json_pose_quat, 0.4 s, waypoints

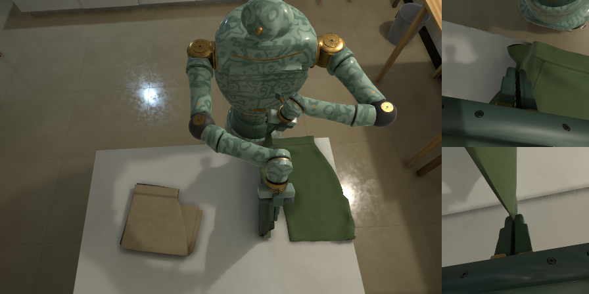R 687 -7 245, 59 -3 -81, -1 100 -5, 2. L 303 27 159, -7 -33 -94, 0 94 -33, 4. Base. Camera 922 -146 1246, -45 -3 -89, 2 100 -4
{"right": {"position": [0.687, -0.007, 0.245], "rotation": [0.308, -0.011, 0.951, -0.020], "gripper": 0.002}, "left": {"position": [0.303, 0.027, 0.159], "rotation": [0.035, -0.007, -0.985, 0.168], "gripper": 0.004}, "base": [0.000, 0.000, 0.000]}

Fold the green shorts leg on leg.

{"right": {"position": [0.687, 0.046, 0.251], "rotation": [0.345, -0.010, 0.938, -0.020], "gripper": 0.000}, "left": {"position": [0.303, 0.066, 0.161], "rotation": [0.041, -0.008, -0.973, 0.226], "gripper": 0.000}}
